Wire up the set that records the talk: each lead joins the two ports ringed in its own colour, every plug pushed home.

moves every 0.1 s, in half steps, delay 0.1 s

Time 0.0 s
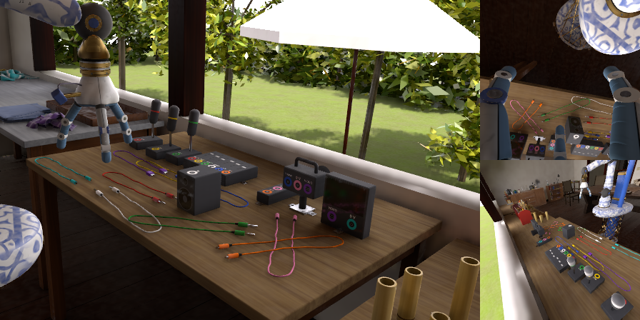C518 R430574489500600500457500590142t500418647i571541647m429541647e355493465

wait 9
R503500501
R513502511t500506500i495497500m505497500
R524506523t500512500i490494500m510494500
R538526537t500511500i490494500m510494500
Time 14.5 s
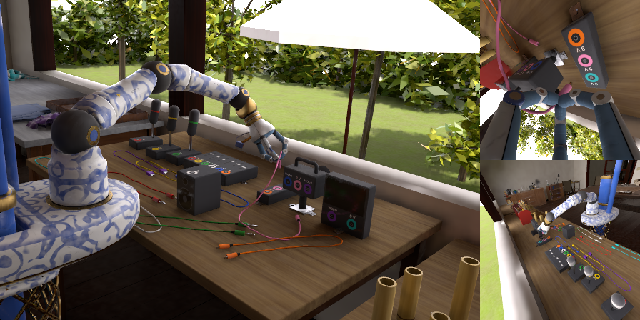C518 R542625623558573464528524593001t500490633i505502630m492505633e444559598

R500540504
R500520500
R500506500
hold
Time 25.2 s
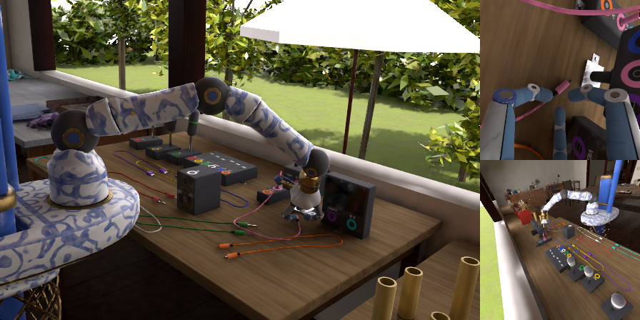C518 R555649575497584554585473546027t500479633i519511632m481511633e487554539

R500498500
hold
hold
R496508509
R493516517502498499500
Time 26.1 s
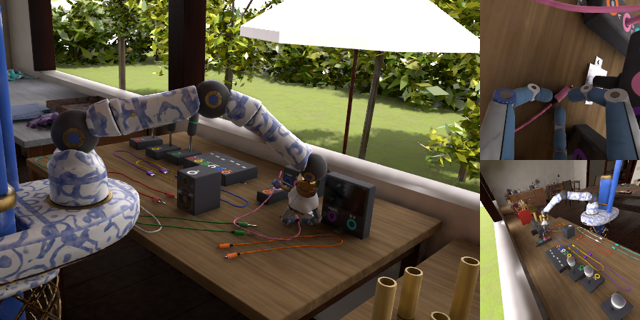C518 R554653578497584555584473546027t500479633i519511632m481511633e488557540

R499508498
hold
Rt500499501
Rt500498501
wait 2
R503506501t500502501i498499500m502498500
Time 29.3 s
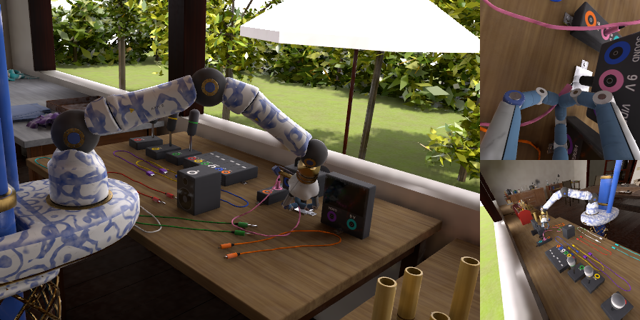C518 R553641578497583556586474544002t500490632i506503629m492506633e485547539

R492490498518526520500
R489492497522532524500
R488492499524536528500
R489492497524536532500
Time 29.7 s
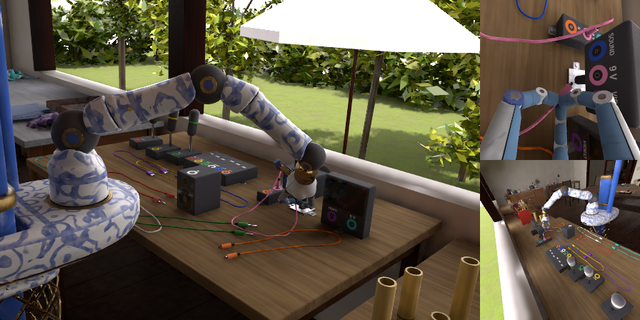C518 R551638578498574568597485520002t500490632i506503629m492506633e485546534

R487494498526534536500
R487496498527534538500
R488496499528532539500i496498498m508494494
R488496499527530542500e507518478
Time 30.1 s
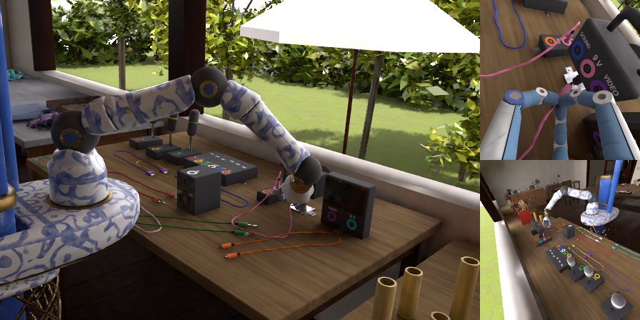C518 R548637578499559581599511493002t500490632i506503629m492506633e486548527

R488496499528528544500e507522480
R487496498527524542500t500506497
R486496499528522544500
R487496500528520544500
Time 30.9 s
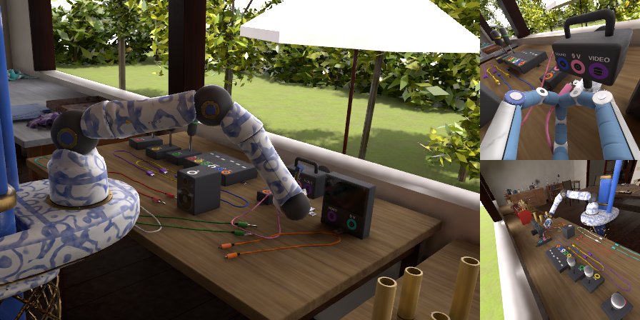C518 R543633579502524597565573481002t500490633i506503630m492506633e489557518

R503492519507504512500
R512494523502500504500
R509496518
hold
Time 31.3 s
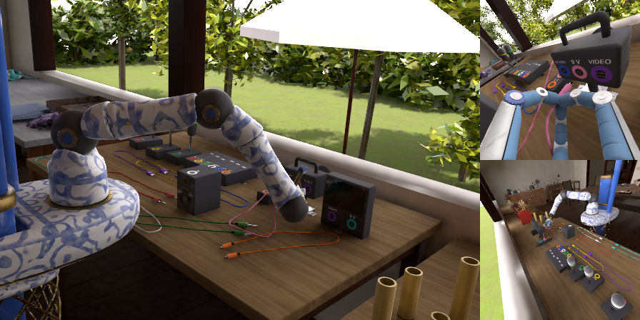C518 R544632584501519598559579484002t500490633i506503630m492506633e489559520

R500500500
hold
hold
hold
R505498502498502501500
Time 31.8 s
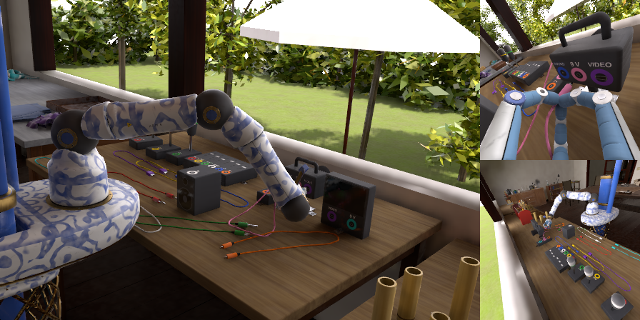C518 R544632584502519598559579484002t500490633i506503630m492506633e489559520

R510498506
R511498508497500504500
R511498508
R505498504498502501500
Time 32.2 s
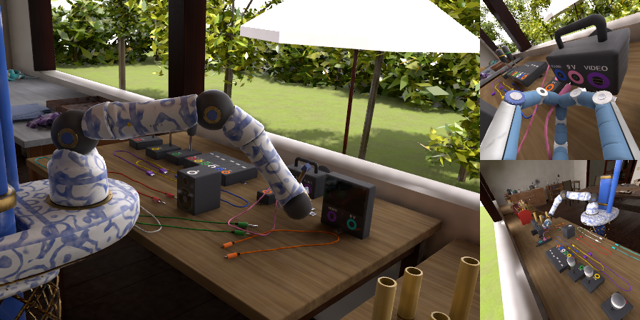C518 R546631585502521598557580482002t500490633i506503630m492506633e490559521

R501498502
hold
hold
hold
R503498501503502496500
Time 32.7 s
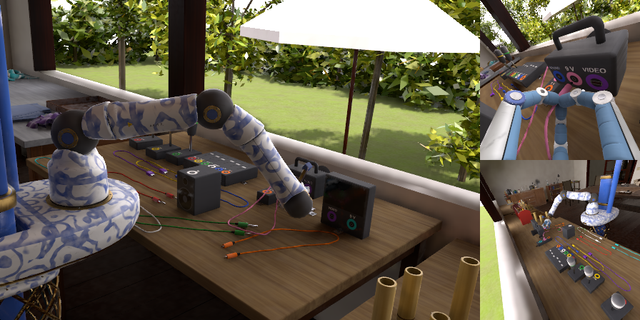C518 R546631586503521598557580481002t500490633i506503630m492506633e490559521

R506498503504502495500
R506498503504502495500
R506498503504504495500
R504498503
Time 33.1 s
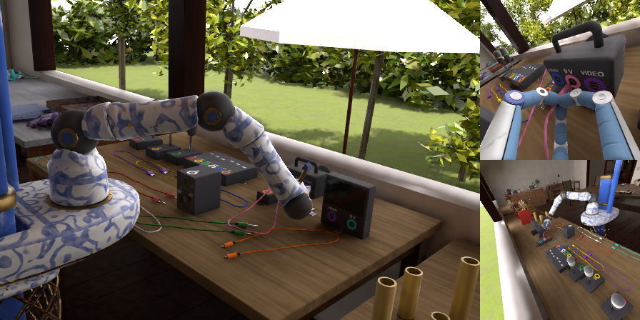C518 R548631586505518598559579483002t500490633i506503630m492506633e490560521

R500502504
R501504506
R501504506
R502500504
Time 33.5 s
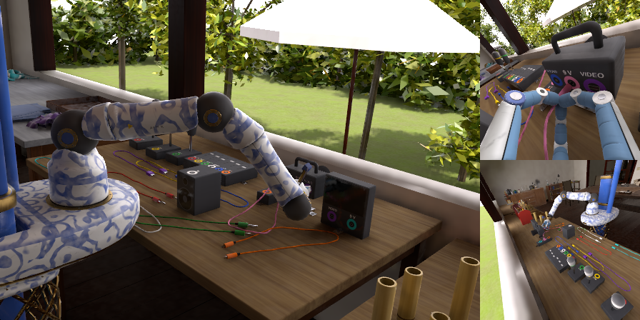C518 R548632588506517598559578483002t500490633i506503630m492506633e490561521

R505498504
R507498505t500507496i495497497m509493493
R508498507t500508495i494497496m511492492
R508498507t500508494i493496495m512492490
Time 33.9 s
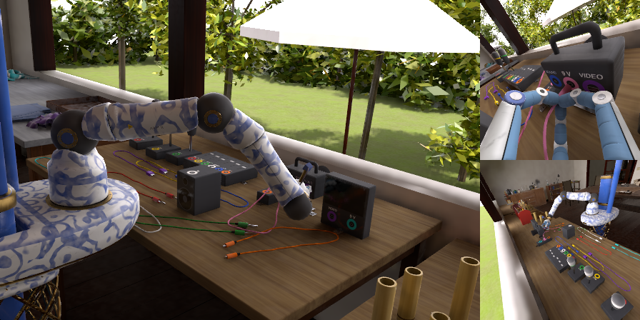C518 R549631588506518598559579483002t500490633i505503630m492506633e490561521

hold
Rt500509494
hold
hold
R502500508502506499500
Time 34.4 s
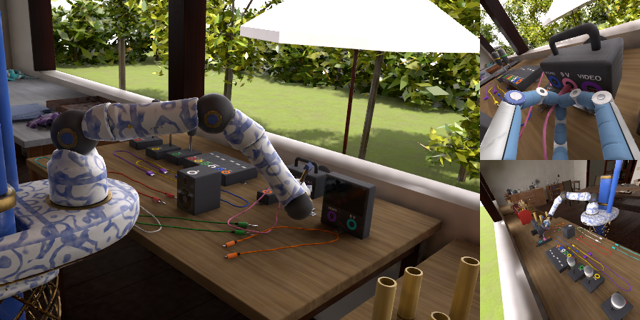C518 R549631588506518598559579483002t500490633i505503630m492506633e490561521

R502500508503514496500
R502500508504520495500
R502500508504524495500
R503500510504524495500
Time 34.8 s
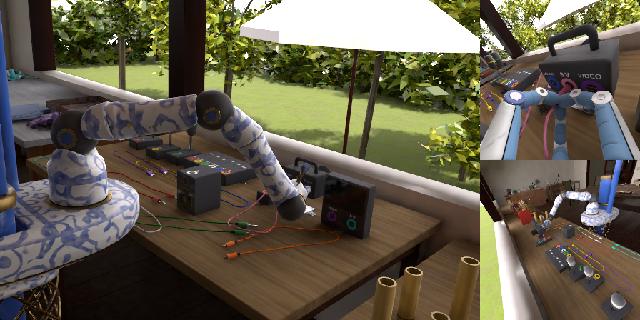C518 R549631588517515597559578478002t500490633i505503630m492506633e489557519

R506500511503520496500
R512500514501512497500
R517498518502506499500
R519498519
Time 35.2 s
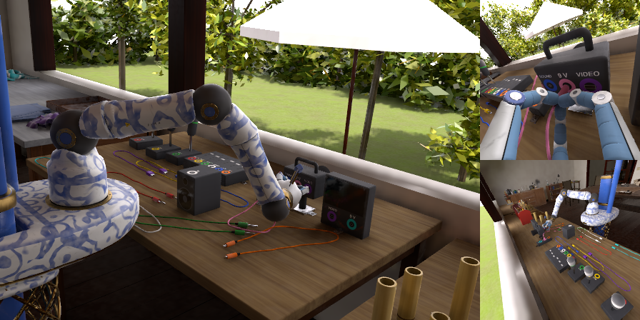C518 R550632589529513595557577472002t500490632i505503629m491506633e489556518

R522498524
R522500524
Rt500507497i497499499m510494495
R515498519t500505500i500500502m507496498e502502517
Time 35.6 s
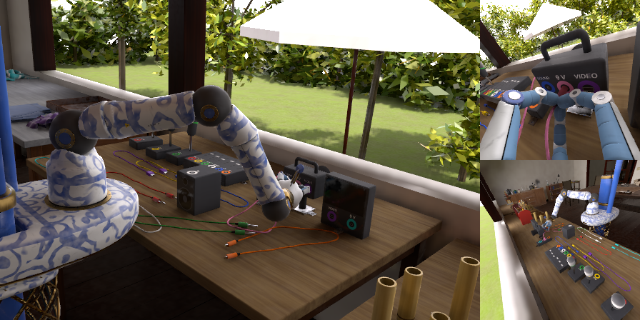C518 R550631589530512595557577472002t500489631i505502628m490505631e489556519

R509498513
R503498510
R502498508
R502500508
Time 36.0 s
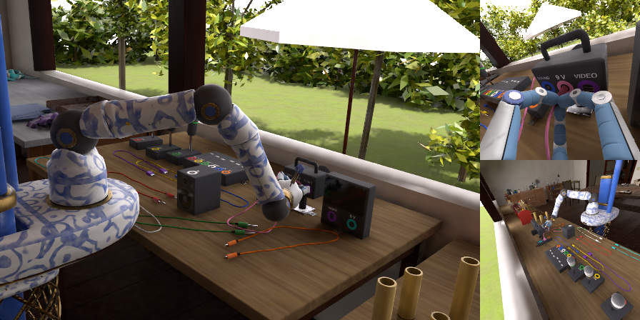C518 R550631589530512595557577472002t500490632i505503630m491506633e489555519

hold
R503500510t500505497i498499498m508495495
hold
R502500508t500506496i496498497m509494494
R499500503t500507496m510494494
R495500498t500505497i497498498m508495495
R492500493i498499499
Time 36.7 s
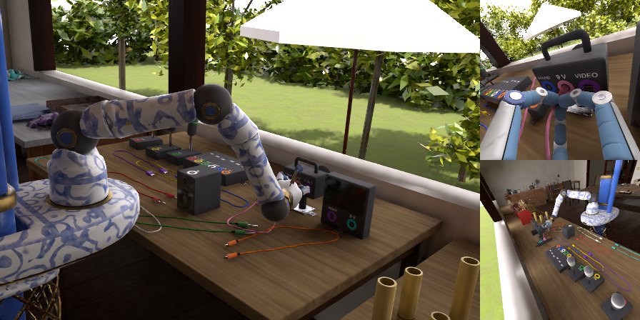C518 R550631589530512595557577472002t500490632i505503630m492506633e489555519

R493498490t500503498i500500501m504496497
R494498492m504496497
hold
Rt500502499
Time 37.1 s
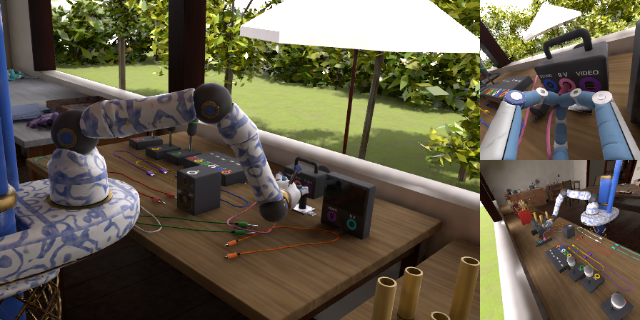C518 R549631588530512595557577472002t500491632i506503631m492506633e488554518

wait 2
Ri500501500m503497497
Rt500498499i503502501m499499498
Rt500495500i507504502m495501499
Rt500494500i507504501m494502499
Rm494502500
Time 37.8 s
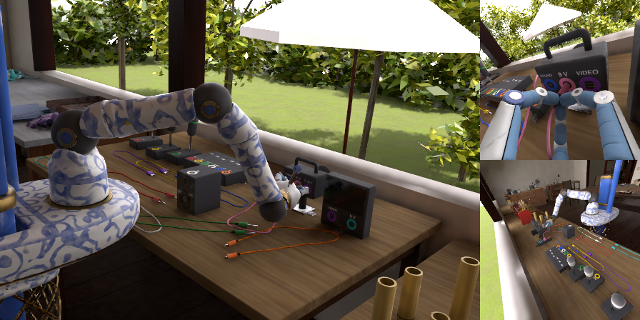C518 R549631588530512595557577472008t500487632i510506632m490506632e488554518

hold
R500500500m499501500
hold
R495500496
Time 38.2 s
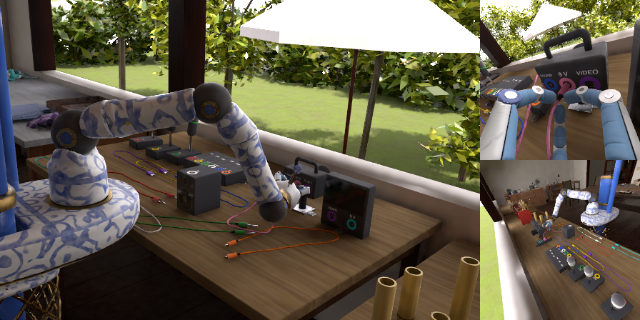C518 R548631588530512595557577472016t500484633i513508632m486508632e488554518

R487500489
R482500483
R478500480
R481490481t500494500i505503500m495502500
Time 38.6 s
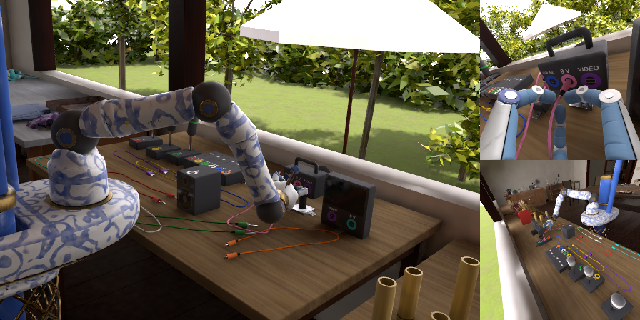C518 R546631585530512595557577472016t500484633i513508632m486508632e488553516

R488470482
R489446479m495502500
R484422474m496501500
R469408485498498501500m498501500
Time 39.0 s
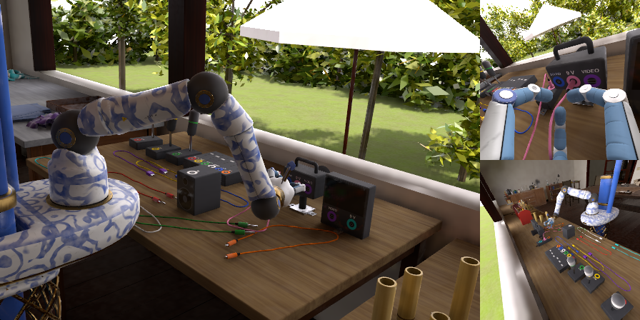C518 R542623580530512594557577472027t500479633i518510632m482511632e483541513

R446406509493494504500m500500501
R424426541488490507500m501500500
R412460572485488510500
R409486592480486513500
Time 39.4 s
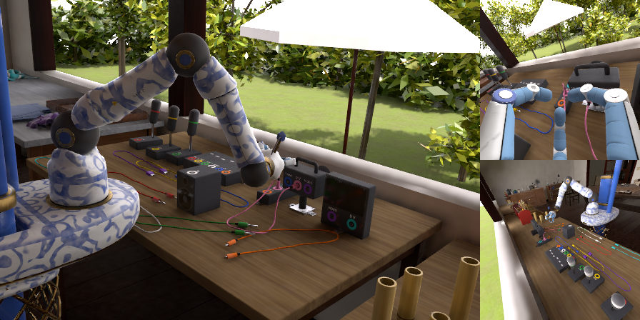C518 R529605585526520595556577468028t500478633i518511632m481511633e470521519

R409498596475486513500
R411500596474484514500
R410500598472482515500
R411502597469484514500
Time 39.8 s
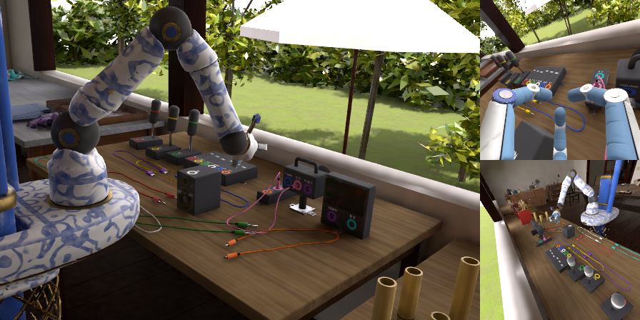C518 R507606606512540591552576460028t500478633i518511632m481511633e459511531

R409502596469484514500
R409500596468482517500
R410500598468482517500
R411506597467484515500
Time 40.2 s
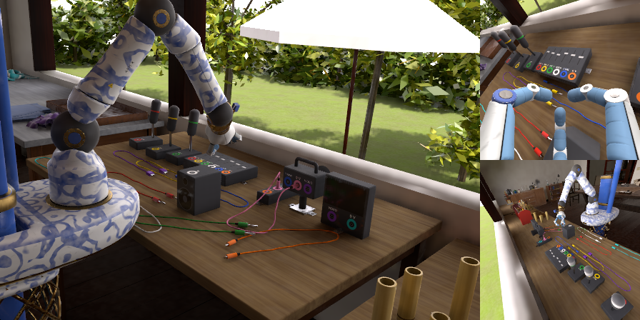C518 R486607627495561579549571449028t500478633i518511632m481511633e450507543

R412516595469486514500
R417538590469486514500
R427566580471488513500
R443590562474490511500
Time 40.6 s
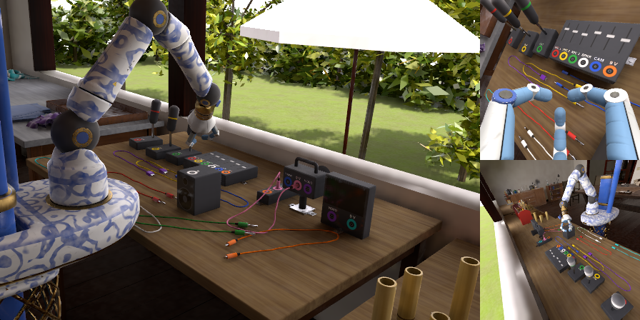C518 R467614647479576561549562439028t500478633i518511632m481511633e446512562

R457606546479490511500
R471604531484492508500
R482594521487496505500
R489574513492498502500
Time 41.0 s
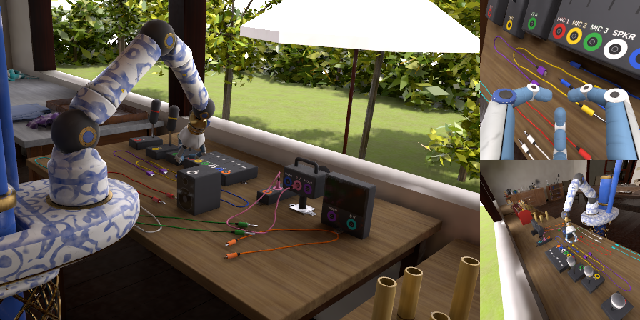C518 R458636656469583547549556433028t500478633i518511632m481511633e449528578

R494554506
R498530501
R499512498500500500500
hold
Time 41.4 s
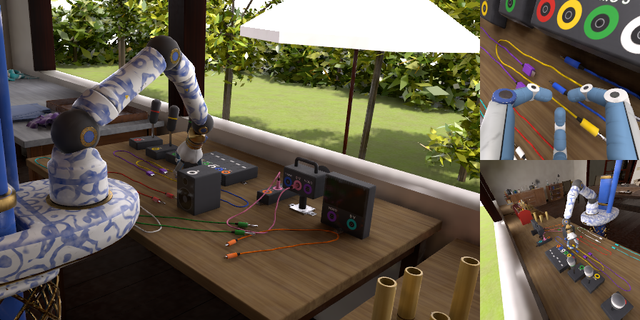C518 R457647657468584544549554432028t500478633i518511632m481511633e451534581

R500500500
hold
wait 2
R497506504500496500500
R495514507500490500500
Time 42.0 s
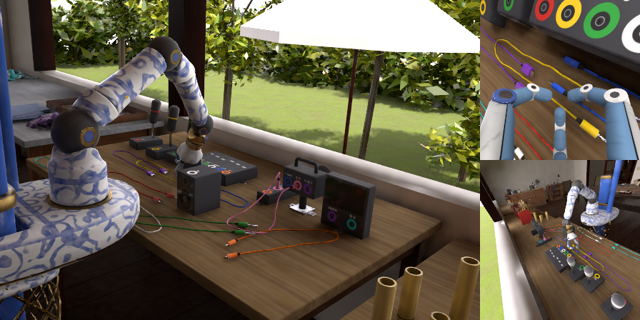C518 R456648658468584544550554432028t500478633i518511632m481511633e451535582

R496518509500488500500
R495518507500488500500
R496518505500492500500
R498516505501496502500
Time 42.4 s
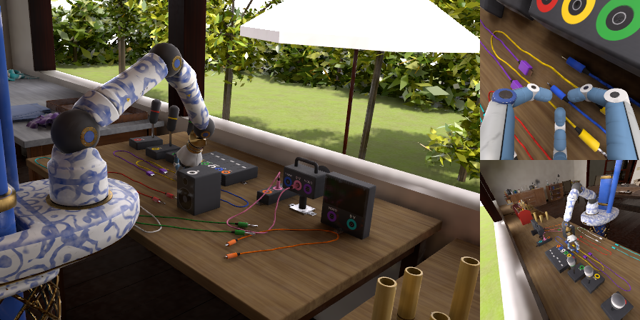C518 R455652659464584541555554437028t500478633i518511632m481511633e452539585

R499514503
R500514500
hold
R498508501
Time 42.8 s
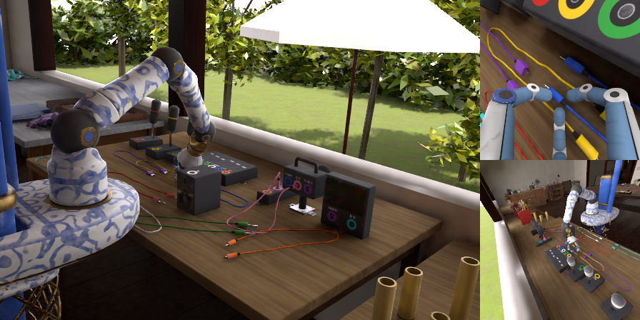C518 R455654659463584541555555437027t500478633i518509631m481509632e453541585

Ri501502502
hold
Ri501503503m501502502
R497506504m501503502
Rt500503500i498501502m502501502
Rt500505500i496499501m504499501
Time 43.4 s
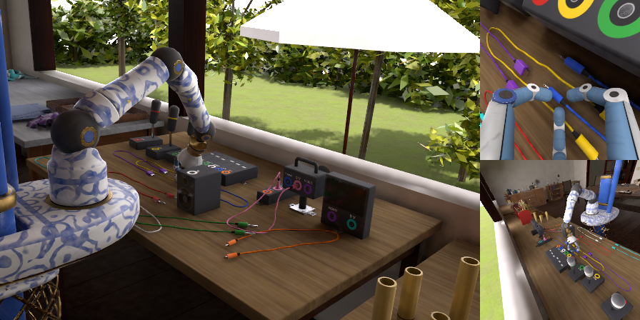C518 R455654659464584541556555437027t500478633i518510632m481510632e453541585

Rt500505500i496498500m505499500
Rt500504500i495498500m505499500
R496506502t500504500i495499500m505499500
Rt500504500i496499500m505499500
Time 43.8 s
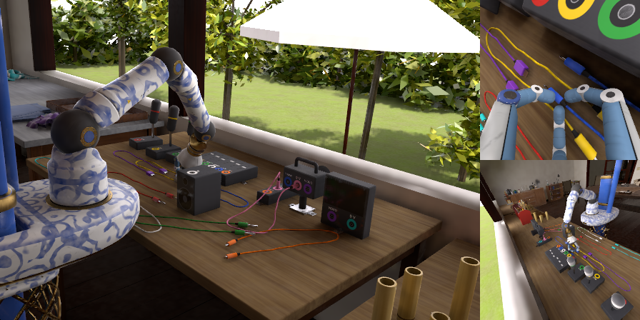C518 R455654659464584541556555437017t500484633i514507632m485507632e453541585

Rt500504500i496499500m505499500
Rt500499500i496499500m504499500
Ri496499501m500501500
Rt500499500i500501500m501500500
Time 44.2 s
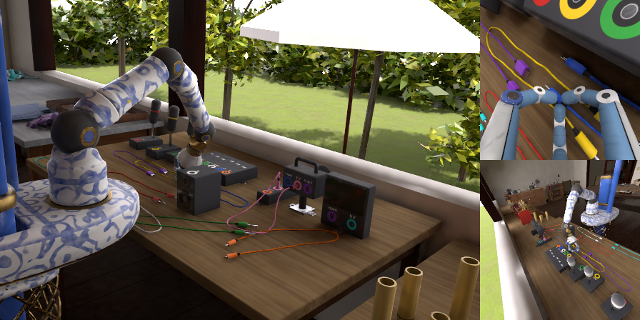C518 R455654660463584541555555437010t500486632i510505632m488506633e453541585

Rt500504498i496499497m505499497
hold
R498502501
R498492501m504499498
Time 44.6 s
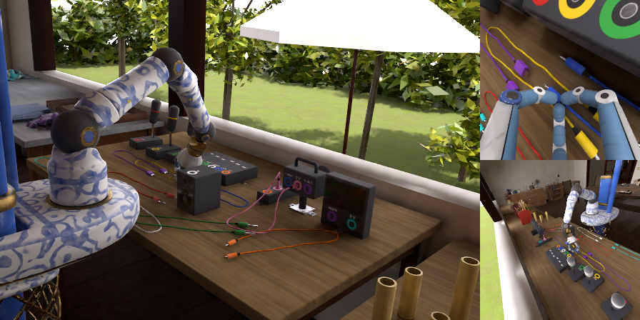C518 R455654660463584541555555437007t500488631i510504631m489505632e453541585

R498478501i496499498m505498498
R500468500t500502500i495498497m506498497
R500464500t500503499i494498496
R500468500i493497496m506497496
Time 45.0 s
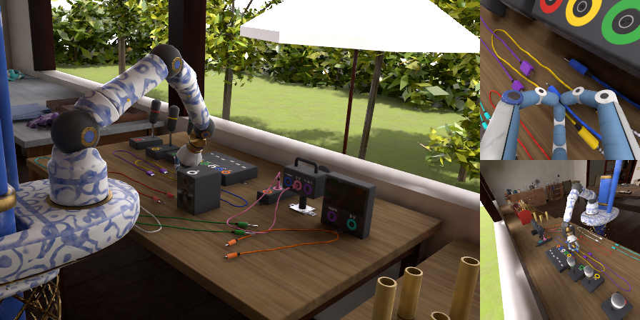C518 R455649660463584541555555437005t500490631i509504632m490505632e451537584

R500476500t500503499m507497496
R500486500
Rt500503499i492497495m508497495
Ri492497495
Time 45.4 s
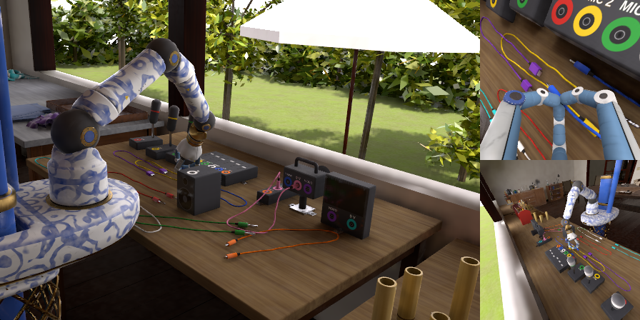C518 R455644660463584541555555437003t500492629i509504632m490504632e450535583

Rm508497495
R499496498
R503482496499500498500t500502500
R506462494501502497500
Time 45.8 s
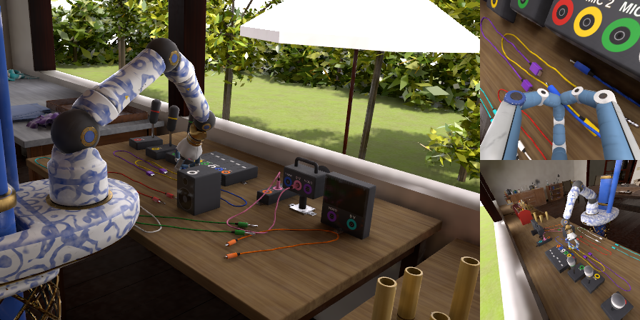C518 R455644660463584541555555437003t500492630i509503632m490504632e450534583

R510442490499508494500
R516428483495512491500
R519416476495518487500t500503499i491496494m509497494
R525412471496522484500t500503498i490496493m510496493
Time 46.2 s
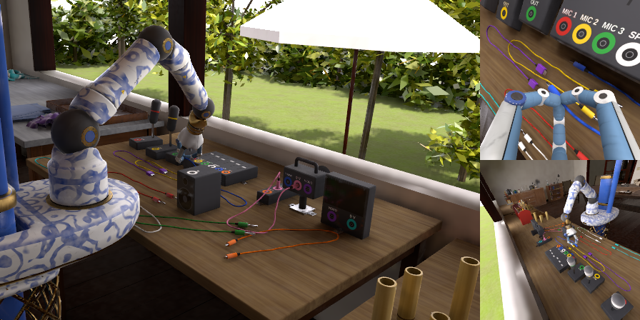C518 R458630657471586542554551433002t500493630i509504632m490504632e442521576

R536418461495526482500t500504498i489495492m511495492
R549430451494528480500i488495491m512495491
R557450442495530478500t500504498
R563468435497534477500
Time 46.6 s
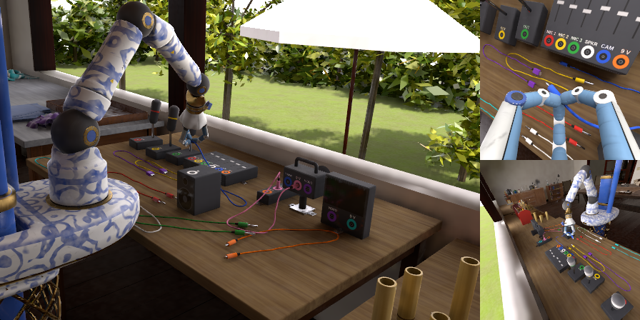C518 R468613647493590543545541421002t500493630i509504633m491504633e431508566

R567484430497536474500
R569494429499536473500
R570500428501536472500
R570502428503536471500
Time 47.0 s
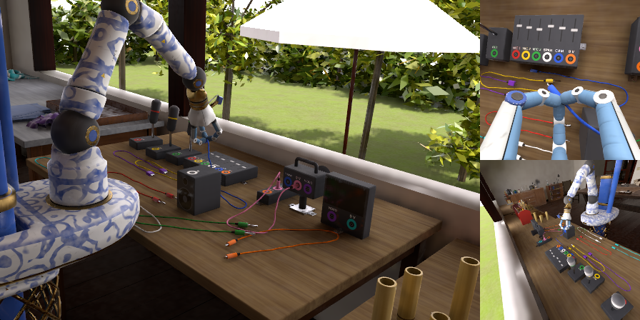C518 R483610632521589541529534411002t500493630i509504633m491504633e426503560

R570502428503536471500
R570502428505536472500
R570502428507536471500
R571504426509534470500
